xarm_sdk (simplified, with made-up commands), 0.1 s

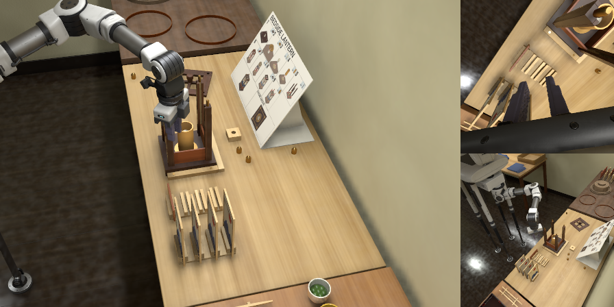R 774 -139 267, 3 3 -100, 60 80 4, 26. Base. Camera 638 -1245 1275, 18 69 -70, 97 -24 2
arm.set_servo_cartesian([773.5, -138.6, 267.3, 177.4, 0.3, 142.9])
arm.set_gripper_position(202)
base.move(0.0, 0.0, 0.0)

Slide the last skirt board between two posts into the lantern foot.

arm.set_servo_cartesian([759.7, -161.4, 211.1, 178.8, 0.1, 120.2])
base.move(0.2, 0.1, 0.0)
